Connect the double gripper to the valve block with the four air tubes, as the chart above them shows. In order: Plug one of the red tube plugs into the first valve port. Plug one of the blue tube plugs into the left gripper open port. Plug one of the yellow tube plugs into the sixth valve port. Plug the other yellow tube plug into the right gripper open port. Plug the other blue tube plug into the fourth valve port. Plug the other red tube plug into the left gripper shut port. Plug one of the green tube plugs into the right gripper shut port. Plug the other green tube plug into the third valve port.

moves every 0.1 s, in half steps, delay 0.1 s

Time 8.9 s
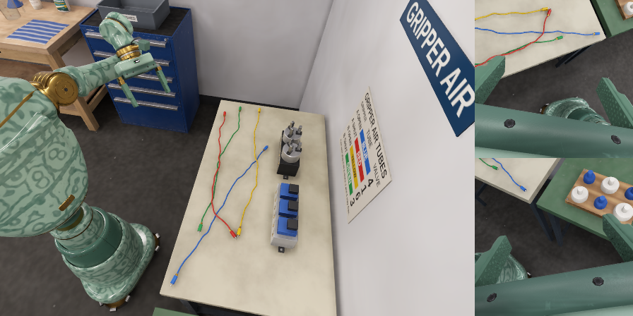C553 R384659227568566532548493412110e291662234 L434636411542577451431492428110e393647483

hold
B500503501
B501509503
B503518507
B504527510
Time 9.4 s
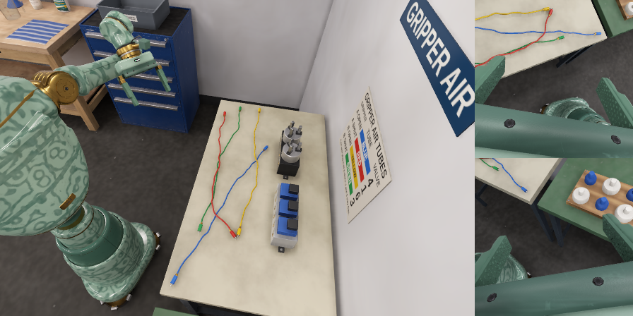C553 R386659229568566532548493413110e292662236 L434635413542577452432492428110e393647485

L504502507 B505535513
B506542515
B507549518
R500498503 B507554519
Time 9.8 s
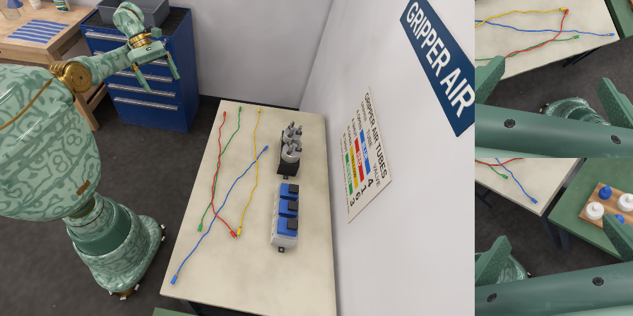C553 R400659246567566535552493415110e304662247 L440635432544577454435492425110e396647500

B507556520
B507558521
B507558521
B507557521
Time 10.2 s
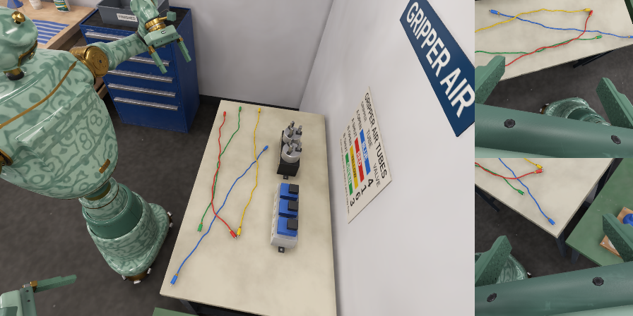C553 R419659273564566539557493418110e323662267 L447636461547577456439492421110e399647525

B507553520
B507548518
B506542515
B505535512
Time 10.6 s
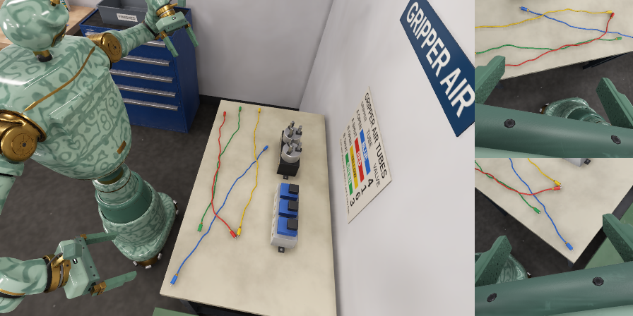C553 R435659298562566543562493422110e339662288 L453636488549577459444492418110e401647549

B504527510
B502518507
hold
hold
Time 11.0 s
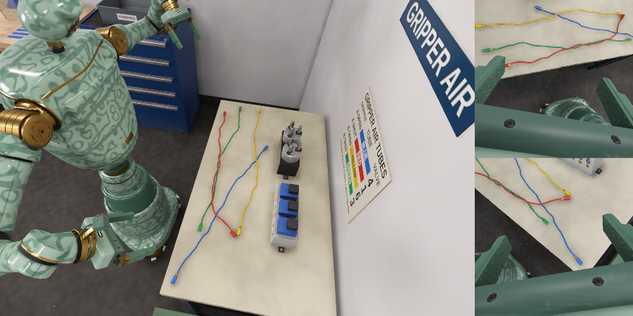C553 R441659310561566544564493423110e348662299 L455636501550577460446492416110e401647562

hold
hold
hold
hold
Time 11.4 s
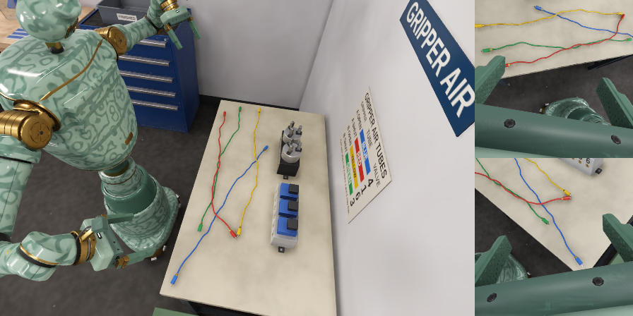C553 R441659309561566544564493423110e348662299 L454636500550577460446492416110e401647562

hold
hold
hold
hold
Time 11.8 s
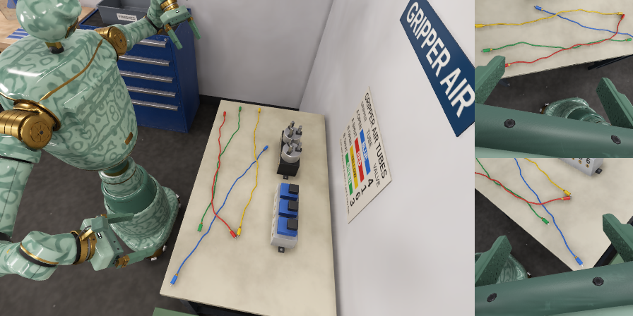C553 R441659309561566544564493423110e348662299 L454636499550577460446492416110e401647562

hold
R500504500 L500502500
R499512499e493500496 L500510500e499508501
R500520500e489504494 L500522500e497518503
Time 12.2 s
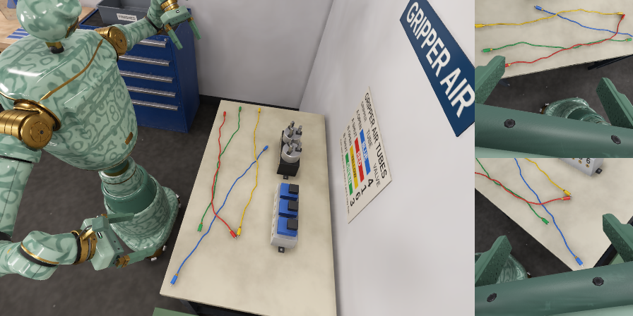C553 R441660309561566544564493423110e348662299 L454636500551577460446492416110e401648562

R500528500e492516494 L500530500e499526501
R500536500e493526496 L500536500e501536501
R500546500e494536497 L500546500e503546500
R500552500e496542498 L500554500e503554497
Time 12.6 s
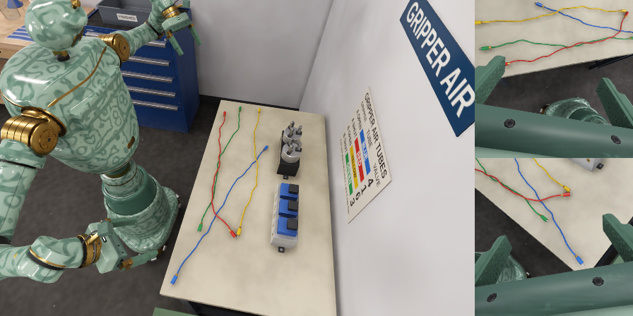C553 R441667309561566544564493423110e346665298 L454644500551577460446492416110e400653563

R500554500e497544500 L500552500e504554499
R500550500e500546500 L500548500e506550497
R500544500e501544499 L500544500e507546499
R500546500e501544499 L500546500e507548499
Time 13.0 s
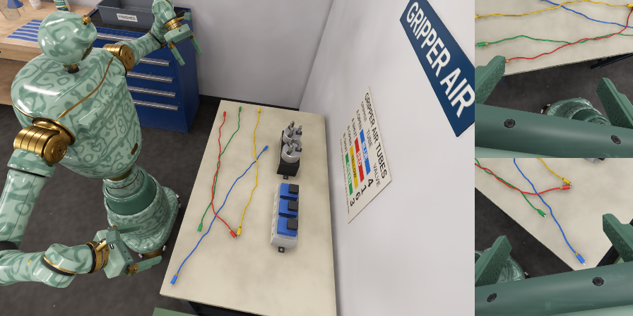C553 R441678309561566544564493423110e345675298 L454655500551577460446492416110e401665562

R500546500e503546500 L500548500e509550497
R500544500501500501500e503548500 L500546500e509548497
R499544499e503546500 L500544500500500503500e509546497
R499542499e501544501 L500542500e509544497
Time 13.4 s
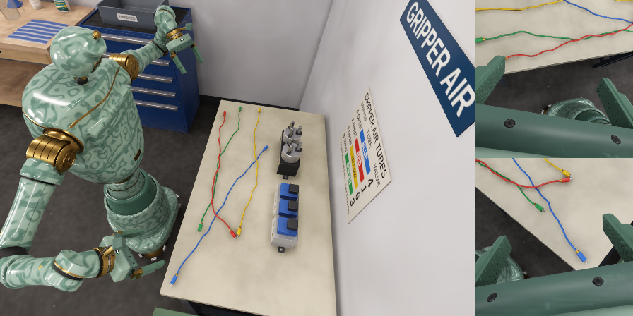C553 R441688309560566545564494423110e345685298 L455665500550577460446492416110e403676562

R500538500e501542501 L500538500e507542499
R499538501e503542500 L500538500e507542499
R500540500e501542501 L500540500e507544499
R500540500e503542500 L500540500e507544499
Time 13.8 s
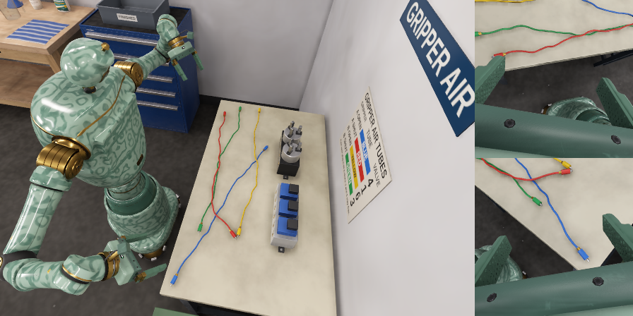C553 R441697309560566545564494423110e346694298 L455674499550577460446491416110e404686561

R500540500e503544500 L500540500e509546497
R500538500e504544502 L499538501e510544499
R500538500e504544502 L500538500e509544497
R499536501e504542502 L500538500e509542497
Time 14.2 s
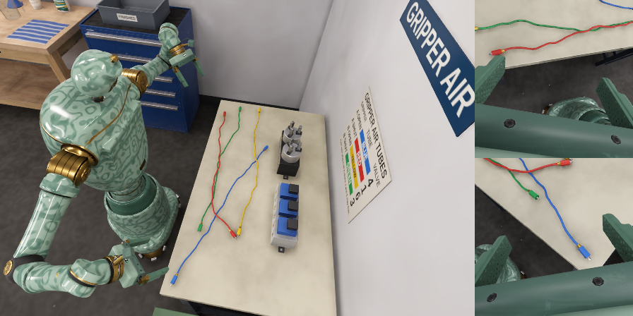C553 R442706309560566545564494423110e346704298 L455682500550577460446492416110e406695561

R499536501e503540500 L500536500e509540497
R500538500e501542501 L499538501e509542497
R499538499e503544503 L499538501e509544497
R499536499e503542503 L499536499e509542497
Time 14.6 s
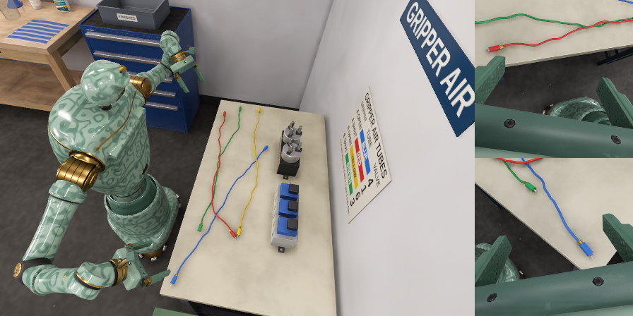C553 R441714309560566545564494423110e347713299 L455690500550577460446492416110e408705560

R499532501e501538501 L499532499e507536499
R499534501e501538501 L497534500e507540499
R499530501e501538501 L499532501501500499500e510538499
R497522500499500499500e503534500 L499524501e511530500
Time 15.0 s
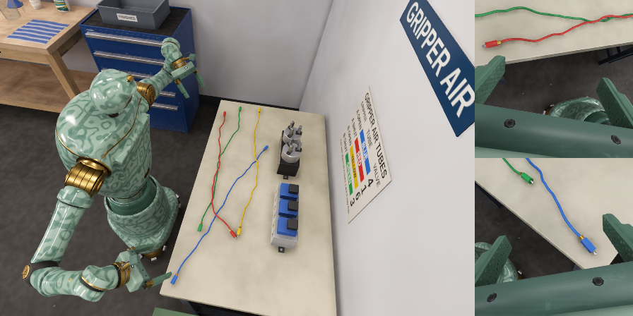C553 R441721309560566545564494423110e347722299 L455698500550577460446492416110e410713560

R497514500e503526497 L497516500e508520503
L497506500
hold
hold
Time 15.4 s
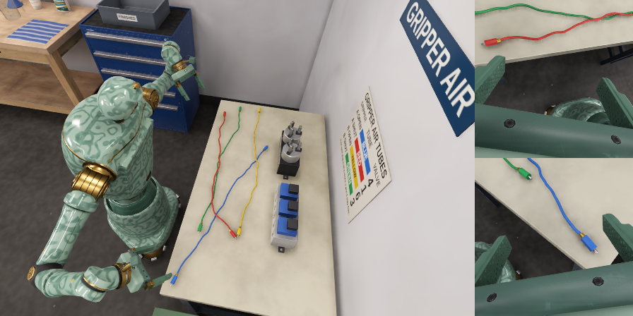C553 R441724309561566544564493423110e348727299 L454700500550577461446492416110e412717560

hold
L500502500
hold
L499500501499500499500e509508495
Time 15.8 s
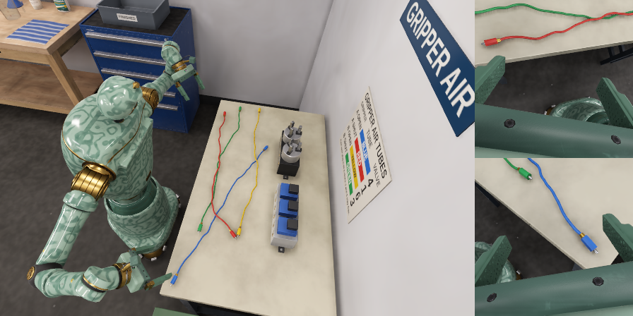C553 R441724309561566544564493423110e348727299 L454701500550577461446492416110e411717560

Le520514492
L500500500e526510489
Le529510489
Le530510488
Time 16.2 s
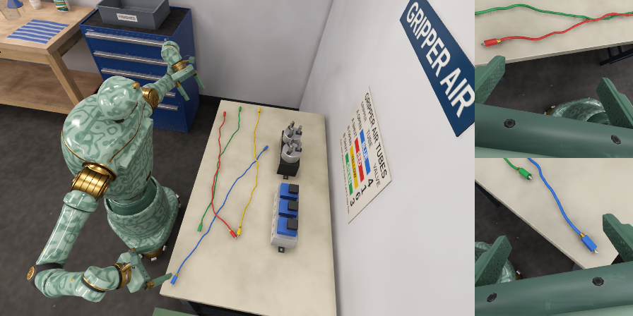C553 R441724309561566544564493423110e348727299 L454700500551576460446492416110e415720559

Le527510488
Re508514503
Re520528506
Re524532508
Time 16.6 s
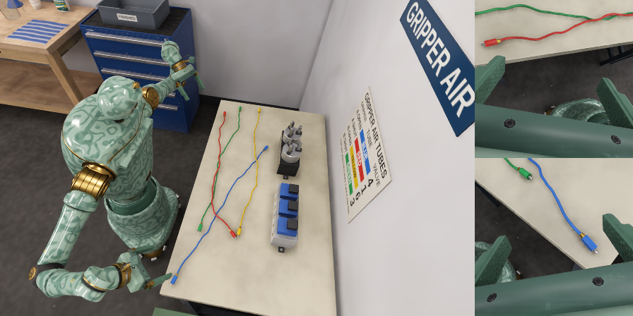C553 R441724309561566544564493423110e348728299 L454701500551576460446492416110e420721557

R500500500500500500460e527530508 L500500500500500500460
R514502500500506500460e527522505 L516504499500496500460
R537504495501514501460e527506496 L541508499500490500460
R567506491503522503460e536494488 L575512497500484500460
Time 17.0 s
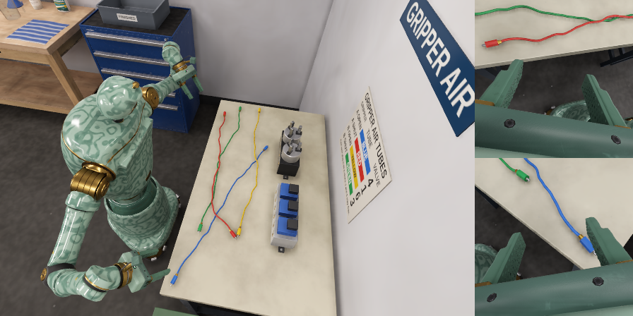C553 R443724309562566542561493421070e354734301 L457701500552577461448492415070e420721556

R592510489501532504462e547486483 L603518492503478500466
R598510492500536503500 L609520487501474499500
R588508496501532501500 L597518482500476497500e514454506
R576506502501530501500 L585514479500480497500e513440507
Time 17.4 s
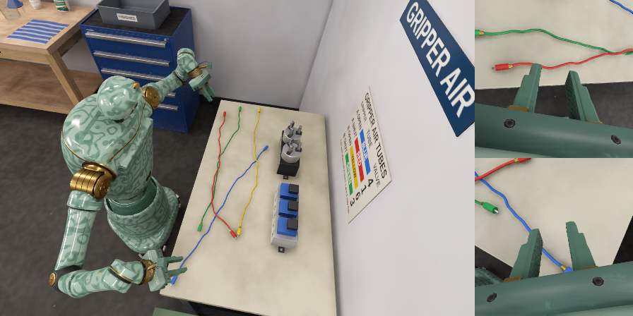C553 R462726307568568529543496410030e363731297 L477706497556578471462493408030e423717557

R569504506500528500500 L577512476500482497500
R563504508500526500500 L568512476500482497500
R556506510503524500500 L561510474500484497500
R556506512503524500500 L561510472500484497500
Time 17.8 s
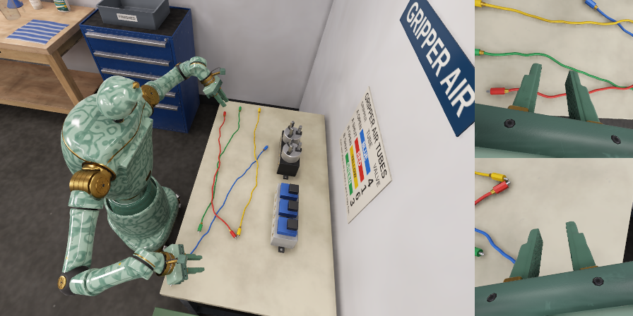C553 R476728308571569516524497403030e373727295 L493709492560578480475494403030e429707556

R572508523501530501500e576510513 L576516461500478497500
R587510536501540501500 L593524447500470497500e589494437
R589512550503548503500e607500528 L600530434501466499500e588470430
R577510560501550504500e600470523 L595528431501464499500e581456425
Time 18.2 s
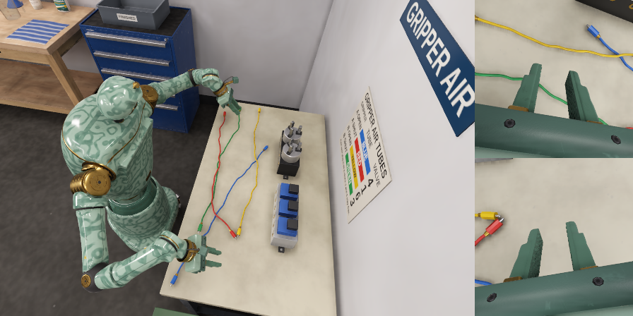C553 R492730313571570499499499400030e390728297 L510714483563578491492495400030e446708545

R555506561500544503500e580434509 L579528435503462497500e571446426
R536508554501538501500e561410500 L562528443503464497500e558442430
R523510550501536501500e556400504 L553528446502464496500e550444425
R513510554503540503500e563394520 L552532442501458499500e551448406
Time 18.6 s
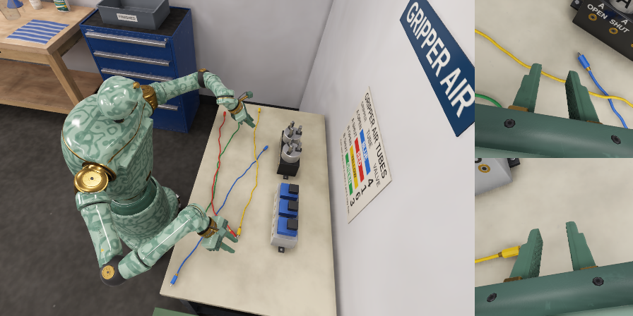C553 R504733325566572478468500405030e408716300 L527721469563577510519497402030e461697529

R504512557504544504500e571402537 L552540439501450499500e551458382
R493512559503546506500e572418552 L544546436503444497500e544466367
R480512560501548504500e571434562 L532548438503442497500e533474355
R472510557501546504500e561446563 L522542445503448497500e518484363
